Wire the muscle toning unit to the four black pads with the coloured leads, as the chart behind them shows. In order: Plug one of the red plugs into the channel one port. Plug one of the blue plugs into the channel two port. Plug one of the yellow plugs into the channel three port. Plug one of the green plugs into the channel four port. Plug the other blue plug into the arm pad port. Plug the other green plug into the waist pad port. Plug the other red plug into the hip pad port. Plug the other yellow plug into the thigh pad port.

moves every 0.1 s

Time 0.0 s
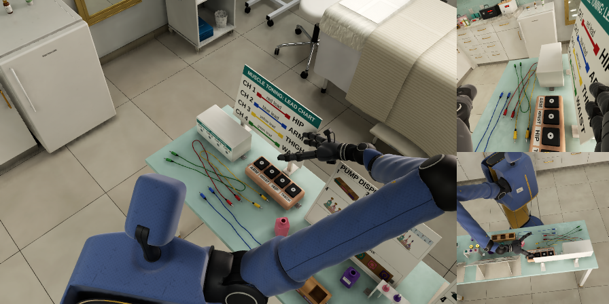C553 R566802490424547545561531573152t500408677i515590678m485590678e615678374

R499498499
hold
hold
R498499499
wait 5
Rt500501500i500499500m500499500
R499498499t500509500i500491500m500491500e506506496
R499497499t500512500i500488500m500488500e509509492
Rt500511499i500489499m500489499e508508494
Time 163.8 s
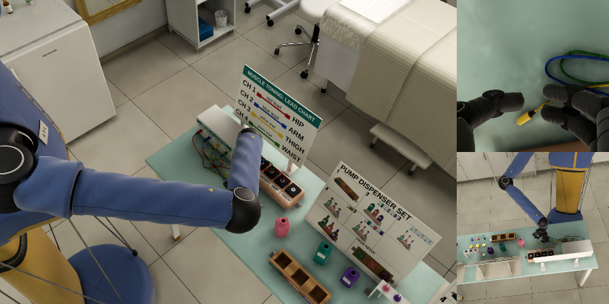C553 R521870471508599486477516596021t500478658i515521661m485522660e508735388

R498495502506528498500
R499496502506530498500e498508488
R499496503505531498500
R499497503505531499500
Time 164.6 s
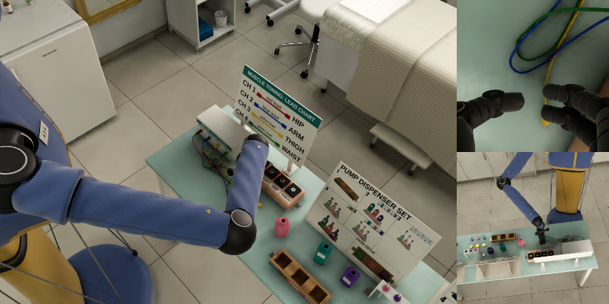C553 R521869472502600496560502580021t500478658i515521661m485522660e505743377

R502504499503516500500
R502505498502509500500
R501504498501504500500
hold
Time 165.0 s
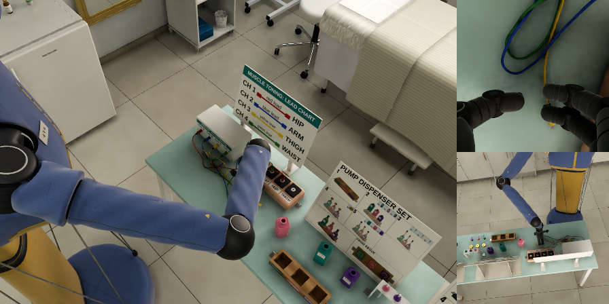C553 R522871472502600498569500572021t500478658i515521661m485522660e504745374

hold
hold
R500494501500495499500
R501490501501490499500
R503490502502487498500
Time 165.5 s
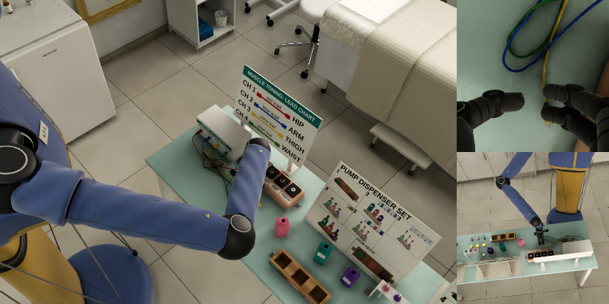C553 R522869472503600499564499577021t500478658i515521661m485522660e504744374

R504493502502485498500
R506496502502483498500
R507499502502484498500
R507503501501487498500
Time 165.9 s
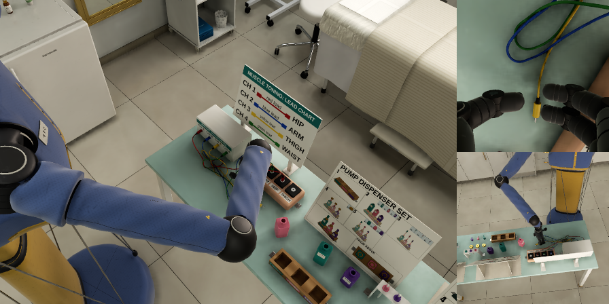C553 R525868473505600503544495590021t500478658i515521661m485522660e505742371

R506506500501492498500
R503504500501496499500
hold
R499498500
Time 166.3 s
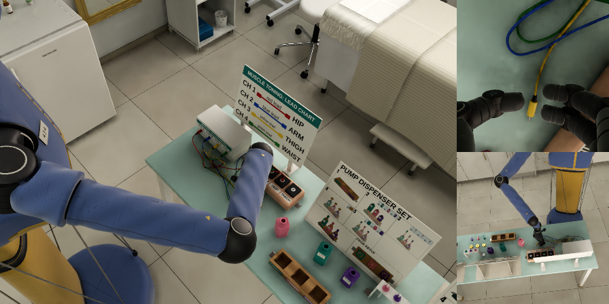C553 R527870473506600505537494593021t500478658i515521661m485522660e505742371

hold
R499499500t500504500i500496499m500496500
R500501501t500502499i500498499m500498499e501499503
R502503500500501500500t500507496i500493497m500494497
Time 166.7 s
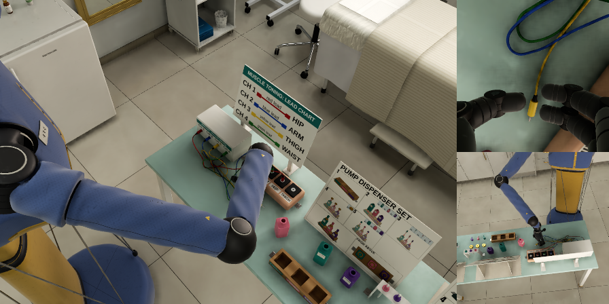C553 R528871473506600505537493593017t500480658i515519660m485519660e505742371

R503503500t500500499i500499500m500499500
R502503500500501500500t500504498i500496498m500496498
R502503500500501500500t500498502i500501501m500501501
R502503500t500499502m500500501
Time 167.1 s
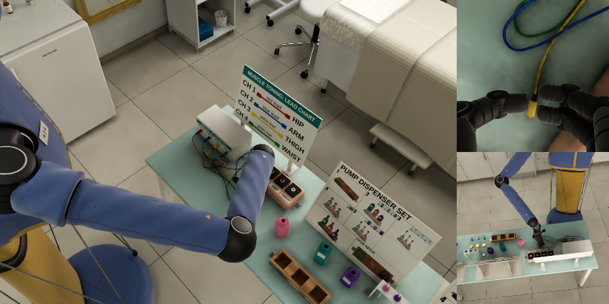C553 R529873472506600504538494592010t500483656i515516658m485516658e505742372

R501503500t500500501i500499501m500500501
R501503500t500500501i500501501m500500501
R502503499
R502503499
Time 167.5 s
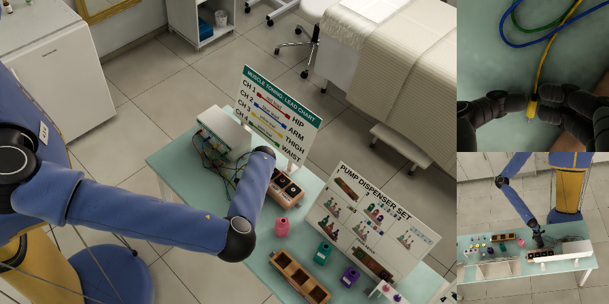C553 R531875472506600505538494592012t500482658i515517660m485517660e504743372

R501503499
R500501500
hold
hold
Rt500502500i500498500m500498500
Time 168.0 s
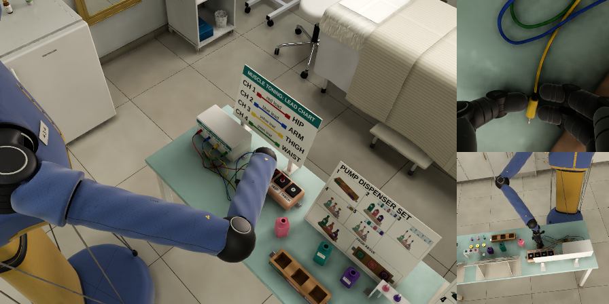C553 R531876472506600505539494592013t500482658i515517660m485517660e504744372

Rt500505500i500495500m500495500
R499499501500501500500
Rt500504500i500495500m500495500
R498499501t500499500i500495500m500499500
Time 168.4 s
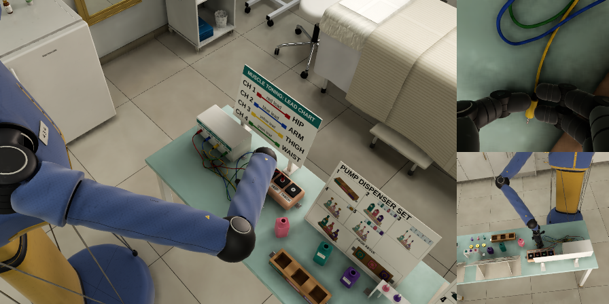C553 R531876472506600505539494592004t500486659i515512660m485513660e504744372

Rt500498500i500495500m500501500
Rt500503498i500497498m500497498
Rm500497499
hold
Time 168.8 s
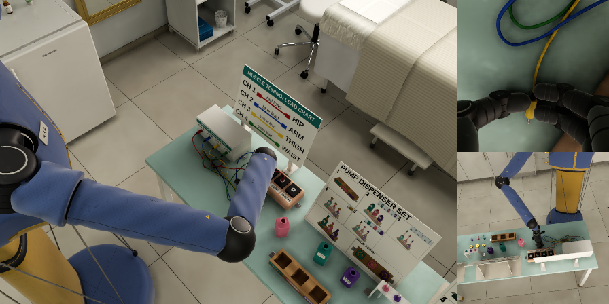C553 R531876472506600505539494592003t500486658i515510660m485512660e504744372

R499499500
R499496500
R499487500
R499480501501501499500m500497499
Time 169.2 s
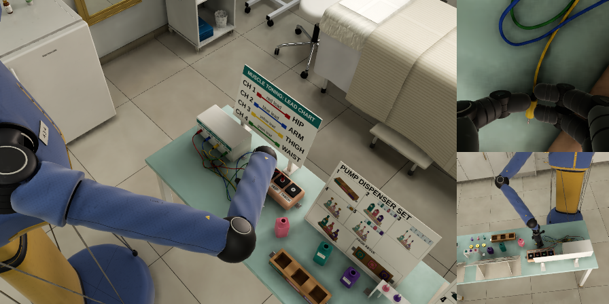C553 R531873472506600505540493592003t500486658i515511660m485512660e504743372

R501477501505503496500
R504477501509506493500t500504498i500497499m500496498
R509476500514510491500t500505498
R513474502519512491500t500505497i500497498m500495498e487500447
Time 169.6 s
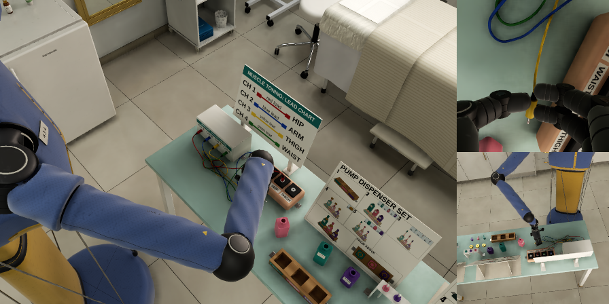C553 R534863473517597519548475584003t500486659i515510660m485512660e503741359

R518474503523514492500t500506497i500496498e482504442
R522475504526515494500e478509442
R522478504528516497500t500507496i500495498m500494497e475514447
R522479504529517499500e474516454
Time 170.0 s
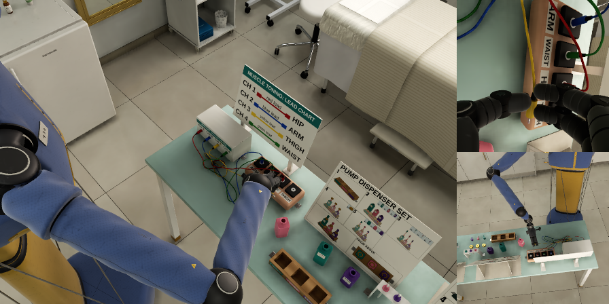C553 R544853476531583546562446556002t500486659i515510660m485512660e495744337

R522482504529517502500t500508495i500495497m500493496
R521484504528517503500
R520486504528517504500t500509495i500494497m500492496
R519488504528518504500e478526483
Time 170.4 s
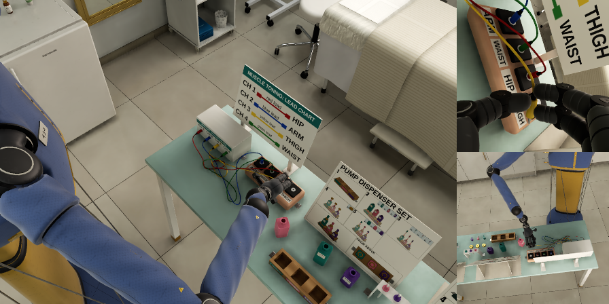C553 R553847478540564566576437515002t500486659i515510660m485512660e486752324

R518491504528518505500e479528490
R517492504528518505500t500510494i500493496m500491495e479532495
R516494504527518505500
R515496505527518505500t500511494i500492496m500490495
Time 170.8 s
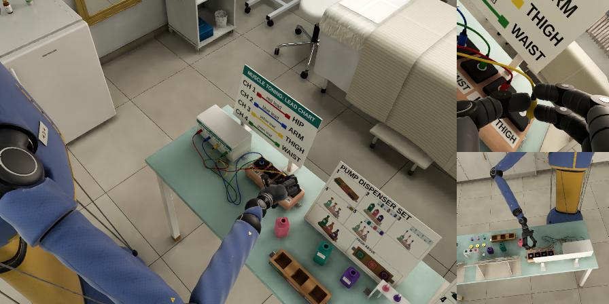C553 R561843480554541573580447471002t500486659i515510660m485512660e478763322

R515498505528519504500
R513500504528518503500t500512492i500491495m500489494e477546519
R511503504527517503500e477546525
R509506504526515502500t500513492m500488494e476547529
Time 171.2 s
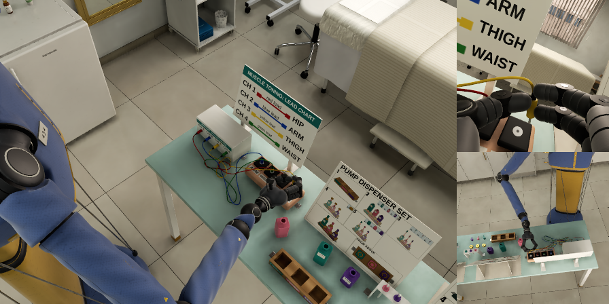C553 R568843482569518570571471436002t500487659i515509660m485512660e469781328

R505510503523513501500i500490494e476545531
R503512502518510500500t500514491m500487493
R501513501511507499500
R499512501506504499500t500515490i500489493m500486492
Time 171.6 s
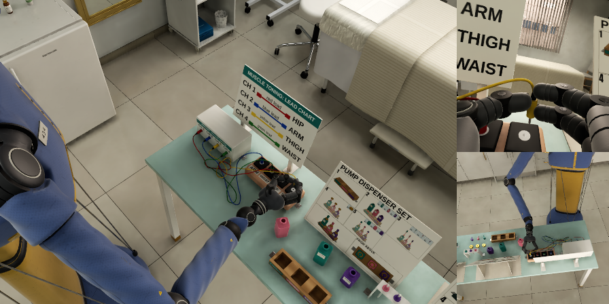C553 R570848482577504563563487424001t500487659i515509660m485512661e461795339

R498506501
R498502501
Rt500516489i500488493m500485492
R499499500500501500500
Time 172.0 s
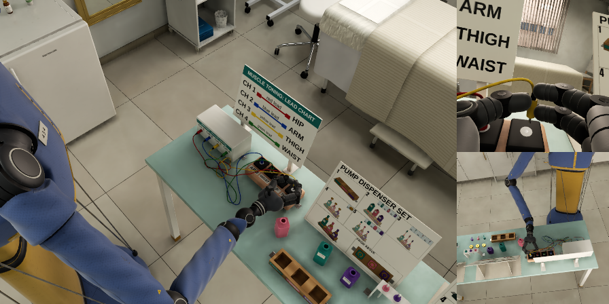C553 R570849482578503563563488423001t500487659i515509660m485512661e459797341

R499498501
Rt500518488i500487492m500484491
hold
hold
R499500500500500501500
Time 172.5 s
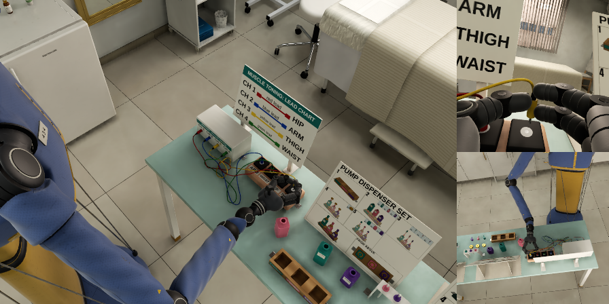C553 R570849482578503562562488423001t500487659i515509660m485512661e459798341

R499502500501500502500
R499504500502500503500
R498504501502500503500
R498504501
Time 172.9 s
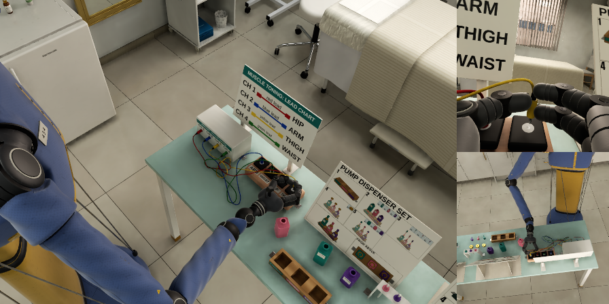C553 R570851482578505562563493422001t500487659i515509660m485512661e459798341

R499503501
R499503500
R499503500
R498504501
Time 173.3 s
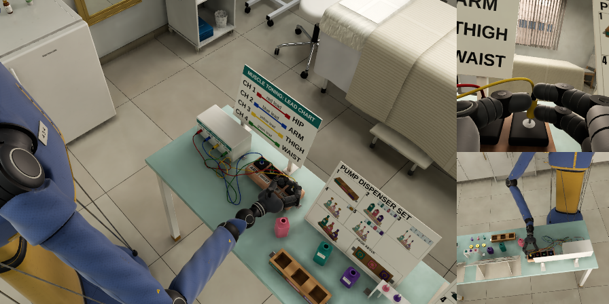C553 R570853482578505562563493422001t500487659i515509660m485512661e458799342

R498505501e502500503
hold
Rt500518487i500486491m500483490
hold
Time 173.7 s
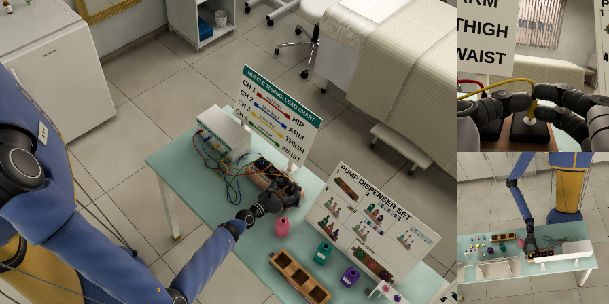C553 R570854482578505562563493422001t500487659i515509660m485512661e459799343

hold
hold
R498500500
hold
